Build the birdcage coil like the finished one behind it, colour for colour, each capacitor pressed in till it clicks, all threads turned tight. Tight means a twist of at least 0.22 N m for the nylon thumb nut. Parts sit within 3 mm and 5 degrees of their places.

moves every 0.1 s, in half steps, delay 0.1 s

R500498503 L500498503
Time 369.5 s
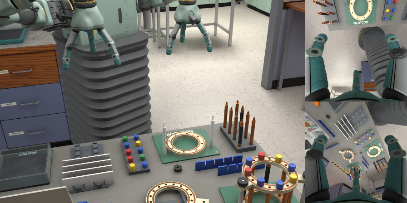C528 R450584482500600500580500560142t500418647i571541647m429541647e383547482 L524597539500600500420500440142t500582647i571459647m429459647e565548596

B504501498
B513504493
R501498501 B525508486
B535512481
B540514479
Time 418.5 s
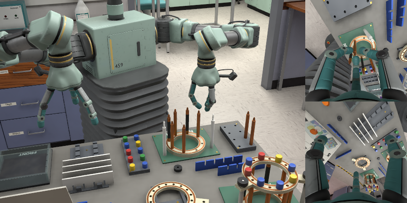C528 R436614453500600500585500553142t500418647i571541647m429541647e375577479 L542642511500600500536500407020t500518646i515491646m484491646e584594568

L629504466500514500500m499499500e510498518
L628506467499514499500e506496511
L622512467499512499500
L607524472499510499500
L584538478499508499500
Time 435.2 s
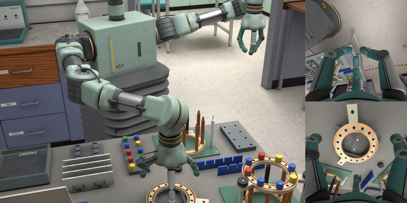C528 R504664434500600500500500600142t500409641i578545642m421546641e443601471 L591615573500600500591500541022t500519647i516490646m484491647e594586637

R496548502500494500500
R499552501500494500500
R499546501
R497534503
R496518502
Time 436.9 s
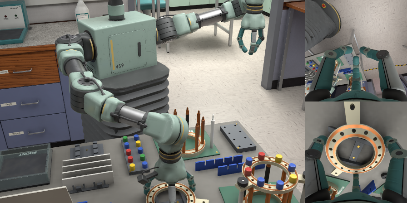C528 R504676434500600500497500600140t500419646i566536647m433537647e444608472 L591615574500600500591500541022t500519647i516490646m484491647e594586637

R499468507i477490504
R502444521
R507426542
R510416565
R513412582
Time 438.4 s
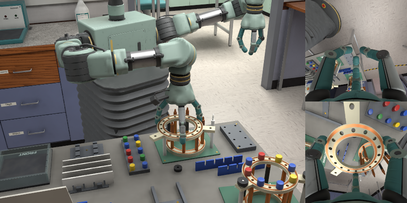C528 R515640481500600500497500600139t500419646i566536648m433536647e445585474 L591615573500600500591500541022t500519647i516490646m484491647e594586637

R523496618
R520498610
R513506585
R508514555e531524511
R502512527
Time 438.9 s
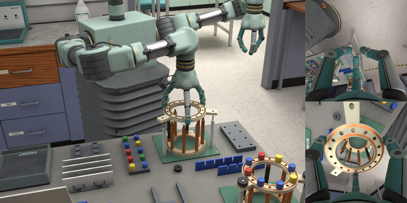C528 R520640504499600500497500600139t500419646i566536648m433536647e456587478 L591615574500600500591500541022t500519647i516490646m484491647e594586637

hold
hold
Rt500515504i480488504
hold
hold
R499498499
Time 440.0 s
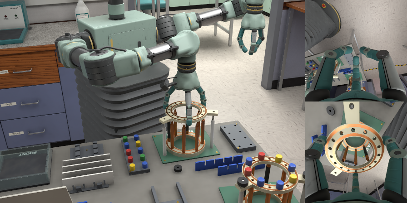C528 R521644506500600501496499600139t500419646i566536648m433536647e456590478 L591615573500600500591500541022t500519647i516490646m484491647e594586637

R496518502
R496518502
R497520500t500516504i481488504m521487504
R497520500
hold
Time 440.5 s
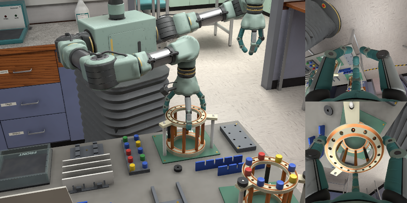C528 R521649506500600501496499600139t500419646i566535648m433536647e457594477 L591615573500600500591500541022t500519647i516490646m484491647e594586637

hold
hold
Rt500508503i491494503m510493503
R497498500499500499500t500500499i500500501m500500501
Rt500499500i501501500m499501500
R497496500t500498500i502501500m498501500
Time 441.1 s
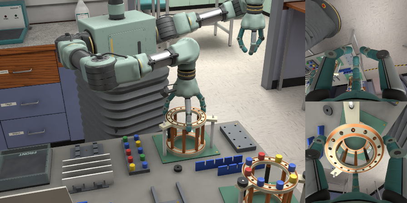C528 R521649506500600500496500600142t500418645i568537648m431537647e457594477 L591615573500600500591500541022t500519647i516490646m484491647e594586637

Rt500497500i502501500m498501500
R496492502t500493497i506504497m494504497
R496478502i507506496m493505496
R497464503m495505496
R499454501t500499499i504504497
R499458501m499502499
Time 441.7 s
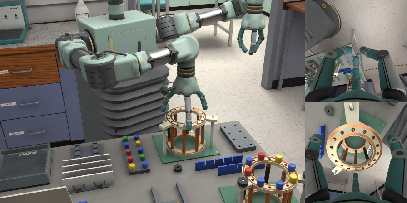C528 R521645506500600500496500600142t500410642i576543644m424543643e456590478 L591615573500600500591500541022t500519647i516490646m484491647e594586637

R497470500t500501500
hold
R497494500
hold
hold
R476496488t500508504i493496504m507497504
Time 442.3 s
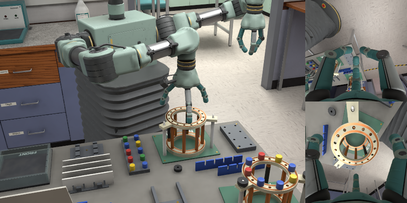C528 R521641506500600500496500600142t500411642i577544642m423544643e456588478 L591615573500600500591500541022t500519647i516490646m484491647e594586637

R450494474500496500500t500512504i490495504m510495504
R420494454500494500500i490495503m509495503
R401492444500492500500t500506501i491495501m508495501
R390494436500492500500i489493500m511493500
R387494436500492500500t500502500i489494500m511494500
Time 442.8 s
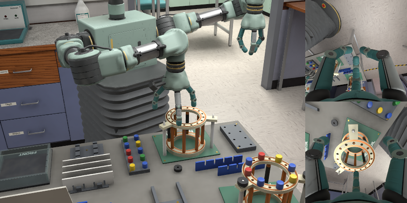C528 R507640498500600500492500600134t500424646i564537646m435537647e439587471 L591615573500600500591500541022t500519647i516490646m484491647e594586637

R387498436499492501500t500507500i489494500m511494500
R387502436499492501500t500510500i489494500m511494500
R387510436500492503500t500510500i489494500m511494500
R387516436501492501500t500509500i489494500m511494500
R388522438500492500500t500508500i489494500m511494500
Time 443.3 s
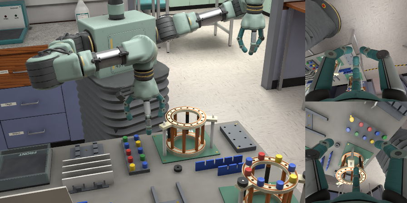C528 R482641484500600500486500599100t500435647i547527646m453528646e411588468 L591615574500600500591500541022t500519647i516490646m484491647e594586637

R388526438500492500500t500509500i489494500m510494500
R390528436500492500500t500510500i490494500m510494500
R390530436499492501500t500510500i490494500m510494500
R391530437499492501500t500510500i490494500m510494500
R391532437499492501500t500512500i490494500m510494500
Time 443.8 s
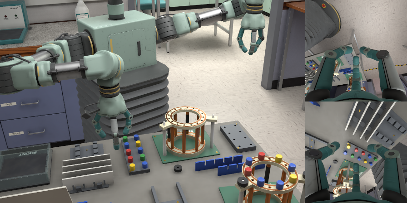C528 R457648470500600500480500598066t500450647i532518646m468519647e384592472 L591615573500600500591500541022t500519647i516490646m484491647e594586637

R390530439500492500500t500512500i496497500m504497500
R391530437500492500500t500512500i496498500m504497500
R391530437500492500500t500512500i498499500
R391530437499492501500t500502499i496498499m504498499
R390530439499492501500t500506497i489494496m511494496
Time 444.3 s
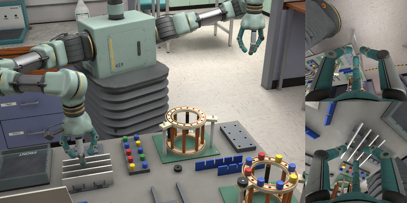C528 R433655456500600500474500596042t500469647i524514646m476514647e365596481 L591615573500600500591500541022t500519647i516490646m484491647e594586637

R391530437499492501500t500502500i499499500m501500500
R395532439500492500500t500508499i494497498m506497498
R402534443500492500500t500512497i490494495m511494495
R428540459t500499501i503502501m497501501
R456542477499496501500t500496502i508505503m492504503
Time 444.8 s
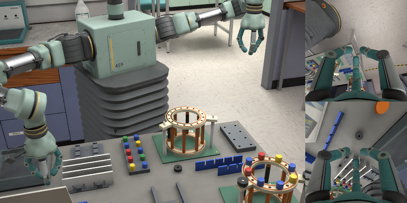C528 R409663443500600501468500595018t500479644i513508642m487508642e355600488 L591614573500600500591500541022t500519647i516490646m484491647e594586637

R483530492
Rm495503502
R499500501i502501501
R500498503
hold
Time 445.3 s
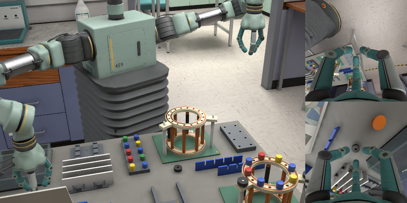C528 R405668441500600500467500594038t500473646i523514646m477513647e354601489 L591615573500600500591500541022t500519647i516490646m484491647e594586637

R500502503
R503520503
R503542503
R502552504
R500548503
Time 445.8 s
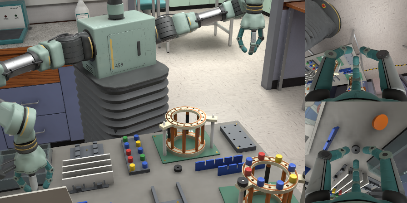C528 R406673441499600500467500594038t500473646i523514647m477513647e355603488 L591615573500600500591500541022t500519647i516490646m484491647e594586637

R500528503
R499512501499500499500
R499500501
hold
hold
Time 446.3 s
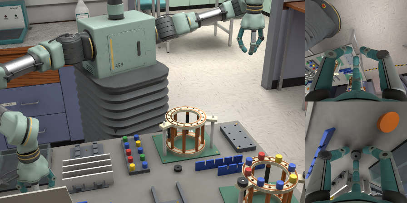C528 R406678441500600500467500594038t500473646i523514647m477513647e355604488 L591615573500600500591500541022t500519647i516490646m484491647e594586637

hold
hold
R501498501
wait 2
R499498501500498500500t500505500i496497500m505497500
R499498501500496500500
R499498501500494500500t500505500i495497500m505497500
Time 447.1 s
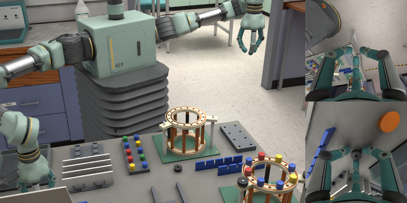C528 R406678441500600500466500594031t500477646i521512647m480512647e355604488 L591615573500600500591500541022t500519647i516490646m484491647e594586637

R499498501500494500500i496498499m503498499
R501498501500494500500t500508497i489494495m511494495
R501494501500494500500t500508497i489494495m511494495
R504474504500494500500
R510450507500494500500i492495496m509495496
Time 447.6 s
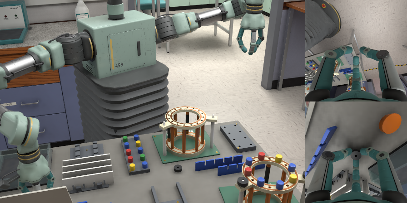C528 R406677441500600500461500592023t500480646i517510646m484509646e355604488 L591615573500600500591500541022t500519647i516490646m484491647e594586637

R531424516500488500500m508496496
R556414528500480500500
R583420541500474500500t500506498i493496497m508496497e535468475
R600436549500472500500e550470465
R612454554500470500500e566474457
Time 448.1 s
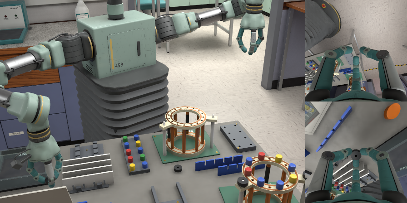C528 R420661447500600499448500586023t500480646i517510646m483509646e360598484 L591614573500600500591500541022t500519647i516490646m484491647e594586637

R616464555500470500500e577478454
R616468555500472500500t500505498i494496497m507497497
R616468555500472500500t500504498i495496498m506497497
R616468555501472499500i495497498
R616468555501472499500m505497497
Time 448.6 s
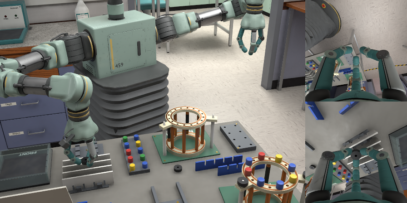C528 R446654458500600499430500572023t500480646i517510646m484509646e378593474 L591615573500600500591500541022t500519647i516490646m484491647e594586637

R613470555500472500500
R613468555500470500500t500505498i493496497m507496497
R614470554500470500500t500506497i492495496m508496496
R614468554501472499500t500507497i491495496m509495496
R616468555501472499500
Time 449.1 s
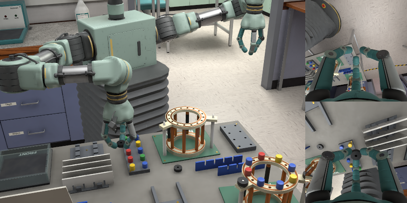C528 R473648470499600500416500554023t500480646i517510646m484509646e402588468 L591615573500600500591500541022t500519647i516490646m484491647e594586637

R614468554501472499500i490494495m510495495
R614470554499472499500t500507497
R613472555499472499500
R613474555499472499500m510495496
R616478555501470499500
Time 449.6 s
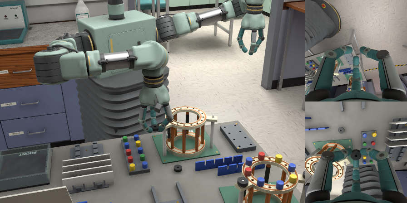C528 R499641481499600499406500535023t500480646i517510646m484509645e430583470 L591615573500600500591500541022t500519647i516490646m484491647e594586637

R616484555501470499500
R616488555501472499500
R614492554499472499500
R614494554499472499500
R613496555499472499500
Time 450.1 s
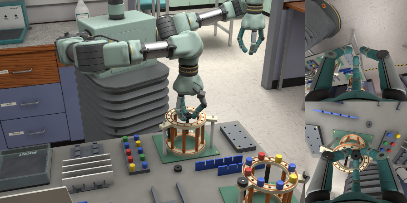C528 R526639493499600500401499513023t500480646i517510646m484509646e457580480 L591615573500600500591500541022t500519647i516490646m484491647e594586637

R607496553501474499500
R584504542501480499500i491494496m509495496
R556512528500486497500
R526512514
R507504504499498499500
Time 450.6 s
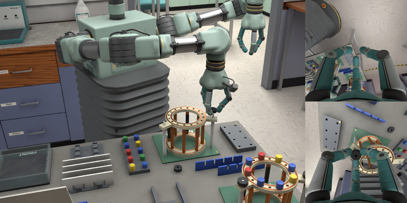C528 R544641501500600500400500498023t500480646i517510646m484509646e474582492 L591615574500600500591500541022t500519647i516490646m484491647e594586637

hold
Rt500506498i492495496
hold
hold
Rm508496496
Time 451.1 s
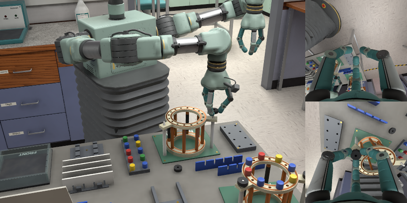C528 R544641501500600500400500498023t500480646i517509646m484509646e474581492 L591615574500600500591500541022t500519647i516490646m484491647e594586637

R496498502
R494498500t500506498i493496497m507496497
hold
Rm507497497
Rt500505498i494496497
Rm506497497
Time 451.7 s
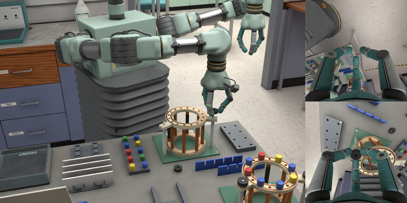C528 R544641501500600500400500498023t500480646i517510646m484509646e474582492 L591615573500600500591500541022t500519647i516490646m484491647e594586637

Rt500504498i495496497
R496498502i495497498m505497498
hold
R496502502t500506498i493496497m507496497
R496506502t500507497i492495496m508496496
R496512502
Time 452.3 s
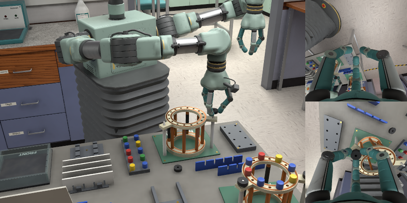C528 R544642501500600500400500498023t500480646i517510646m483509646e474582492 L591615573500600500591500541022t500519647i516490646m484491647e594586637

R496516502
R497516500
Ri491495496m508495496
hold
Ri491494496m509495496
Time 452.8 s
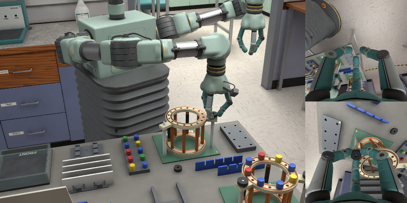C528 R544645501500600500400500499023t500481645i517510646m484509646e474584491 L591615574500600500591500541022t500519647i516490646m484491647e594586637

hold
hold
R496498502500544500500t500511495i485490492m515491492
R496498502500590500500t500515493i480488488m519488488
R497498500501622499500m519488488
R497498500499630499500m518489489e504524498
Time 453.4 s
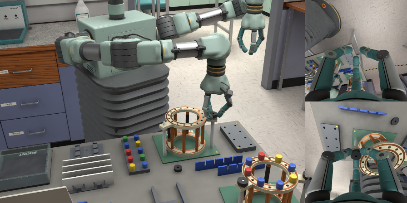C528 R544645501500600500408500540022t500481645i517509646m485509645e474585491 L591615573500600500591500541022t500519647i516490646m484491647e594586637

R497498500499630499500
R497498500500632500500
R497498500501632499500
R496498502500632500500
R496498502500632500500
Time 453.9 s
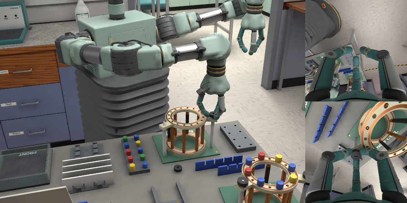C528 R544645501500600500485500599022t500481645i517509646m485509645e474589490 L591615573500600500591500541022t500519647i516490646m484491647e594586637

R496498502500632500500
R496498502500632500500
R496498502500630500500e506528503
R496498502500630500500
R496498502500630500500
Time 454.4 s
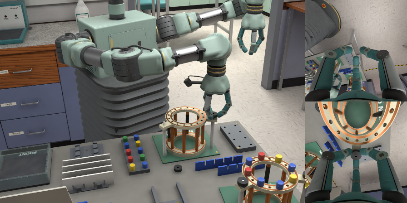C528 R544645501500600500575500566021t500481645i516509645m484509645e475594490 L591615573500600500591500541022t500519647i516490646m484491647e594586637

R496498502499632499500
R497498503499628499500
R497498503499614499500
R497498503501596499500
R497498503500584500500i481490489m518489490e512534508
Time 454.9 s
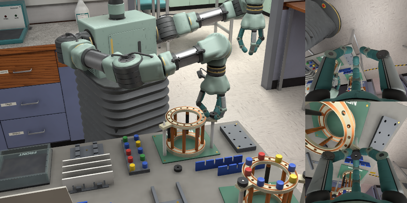C528 R544645501500600499598500480021t500481645i516509645m484509645e475599490 L591615573500600500591500541022t500519647i516490646m484491647e594586637

R497498503500560500500
R497498503500534500500
hold
hold
hold
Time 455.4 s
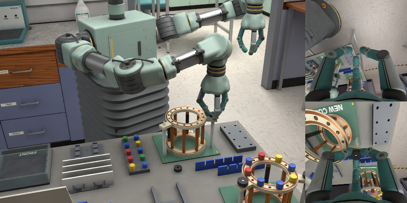C528 R544645501500600500589500453022t500481645i516510645m484509646e476602491 L591615573500600500591500541022t500519647i516490646m484491647e594586637

R496498502500496500500t500509496i488493494m512492494e506506506
R496498502500486500500t500502499i497498499m503498499
R497498503500448500500t500499500i501500500m499501500
R496498502500406500500t500498500i502501500m499501500
R496498502500376500500t500497500i503501500m498502500
R497498500500366500500t500497500i503501500
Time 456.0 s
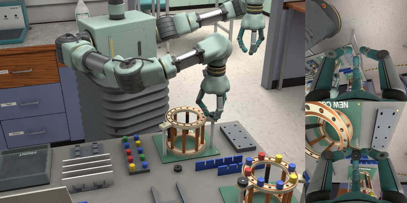C528 R544645501499600499599500488027t500479646i517511646m480510647e476600490 L591615574500600500591500541022t500519647i516490646m484491647e594586637

R497496500500366500500i503501500m499502499
R497496500500366500500t500498500m498502500
R497496500500366500500i503501500m498502500e503480503
R497496500500366500500t500498501i502501501m498501501
R496498502501366501500i502501501
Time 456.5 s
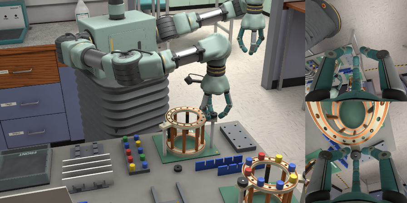C528 R544645501500600499561501580034t500475646i521513646m478512646e475595490 L591615574500600500591500541022t500519647i516490646m484491647e594586637

R496498502500366500500
R497496500500364500500t500499500m499501500
R497496500500364500500
R497496500500366500500
R496498502500366500500
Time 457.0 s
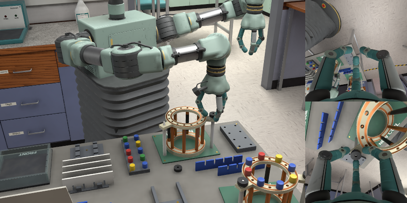C528 R544645501500600499462501593037t500473646i523513647m477513647e474589490 L591615573500600500591500541022t500519647i516490646m484491647e594586637

R496498502500366500500e506490506
R497498500500366500500
R497498500500366500500
R497496500500366500500
R496496502500364500500
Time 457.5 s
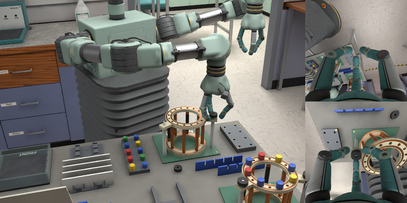C528 R544645501500600500401500515037t500473646i523513647m477513647e474585491 L591615573500600500591500541022t500519647i516490646m484491647e594586637

R496498502500364500500
R496498502500364500500
R497496500500366500500
R497496500500366500500
R497496500500366500500e506498506
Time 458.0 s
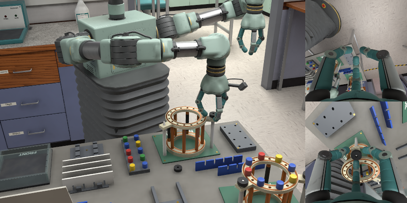C528 R544645501500600500437500422037t500473646i523513647m477514647e474582492 L591615573500600500591500541022t500519647i516490646m484491647e594586637

R496498502500366500500
R496498502500366500500
R497498500500366500500
R499496501500364500500
R497498503500364500500
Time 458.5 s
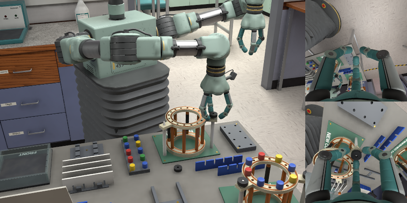C528 R544645501500600500535500406037t500473646i523513647m477514647e474580492 L591615573500600500591500541022t500519647i516490646m484491647e594586637

R496496502500372500500
R496498502500412500500
R497498500500456500500
hold
hold
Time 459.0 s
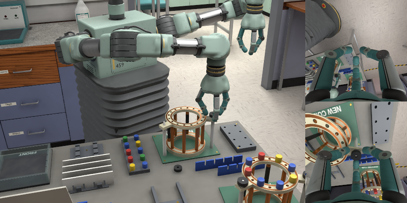C528 R544645501500600500587500451037t500473646i523513647m477514647e474579493 L591615573500600500591500541022t500519647i516490646m484491647e594586637

R496498502
Rt500504500i496498500m504498500
R496494502500502500500t500505500i496497500m505497500
R496492502500504500500i495497500
R496492502500506500500t500505500i496497500m505497500
R496496502500514500500t500503499i495497498m505497498
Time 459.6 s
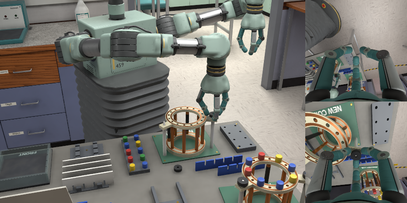C528 R544645501500600500587500450027t500478646i518511647m481511647e474578493 L591615573500600500591500541022t500519647i516490646m484491647e594586637

R496496502500550500500t500508496i489494494m512493494
R496498502500592500500t500510496i487493493m514492493
R496496502500622500500t500508497i488494495m511492494e507518498
R496496502500632500500i488495494m512491493
R496496502499636499500
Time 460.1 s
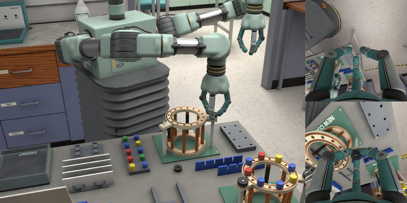C528 R544645501500600500547500412023t500481646i517509646m483511646e474580492 L591615573500600500591500541022t500519647i516490646m484491647e594586637

R496496502499636499500
R496496502499634499500t500509496i486494493m512490493
R496496502500634500500t500507497i489496495m509492495
R496496502500634500500t500508496i487495494m511491494
R496496502500636500500t500509496i486494493m513490493
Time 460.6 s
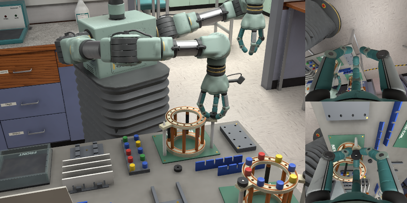C528 R544645501500600500448500415023t500481646i517509646m483510646e474582492 L591615573500600500591500541022t500519647i516490646m484491647e594586637

R494496503500636500500t500511495i484493492m514490492
R496496502499636499500i484492491m515489491e504520498
R497496503499634499500
R497496503499634499500
R497496503501634499500t500510496i485494493m513491493
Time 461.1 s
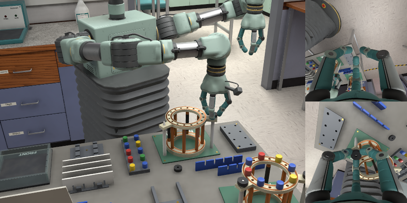C528 R544645501500600499400500502022t500481646i516509646m483510646e474585491 L591615573500600500591500541022t500519647i516490646m484491647e594586637

R497496503501634499500t500511495i484493492m515490492
R497496503500634500500
R497496503500634500500
R497496503500636500500m514490492e507528501
R497496503499636499500
